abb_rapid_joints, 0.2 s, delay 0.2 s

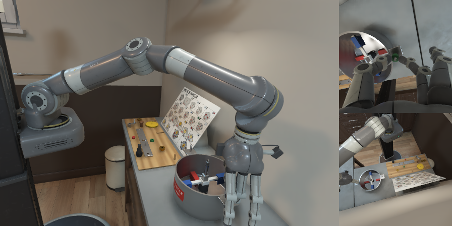R joints 33 60 -57 63 22 97 18, 436 -586 150, 6 4 -100, -63 -77 -7, 16, tips 0 -22 176, 30 95 176, 0 18 177, -30 94 177. Torso joints 777. Camera 24 -788 525, 58 73 -36, 80 -59 9
MoveAbsJ [32.7,60.2,-56.7,62.6,22.3,96.7,17.7], vmax, fine, tool0;
g_MoveTo 16.1;
Set_thumb [0.0,-21.7,175.8];
Set_index [30.3,94.9,176.4];
Set_middle [0.0,17.7,177.4];
Set_ring [-30.3,94.3,176.7];
Set_torso [777.1];

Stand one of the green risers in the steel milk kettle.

MoveAbsJ [32.6,61.0,-56.3,63.6,23.6,94.8,17.9], vmax, fine, tool0;
g_MoveTo 1.5;
Set_thumb [0.0,-14.9,173.0];
Set_index [30.3,94.5,176.6];
Set_middle [0.0,8.2,174.1];
Set_ring [-30.3,94.2,176.8];
